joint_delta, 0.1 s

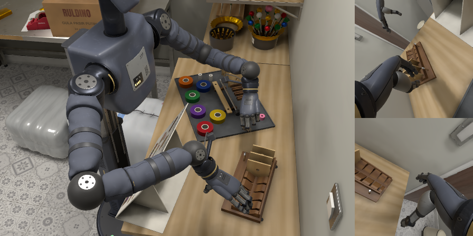R joints 76 58 -90 115 45 -64 65, 539 -225 212, 0 0 -100, 100 5 0, 96, tips 15 -23 117, 21 117 118, 4 118 119, -12 118 115, -28 114 95. L joints 25 39 -28 107 69 -73 -50, 493 164 159, 20 -1 -98, -16 99 -4, 16, tips 15 -31 124, 23 -62 125, 6 -62 125, -10 -41 65, -22 -40 57. Torso joints 845. Base. Camera 698 -834 1170, -33 64 -69, 90 42 -4

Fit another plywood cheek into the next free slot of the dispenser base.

R500500500501499499501500t500500500i500499500m500500500l499501499 L406586578549543530499501t500500500m500500500r500500501l500500501 B500500500
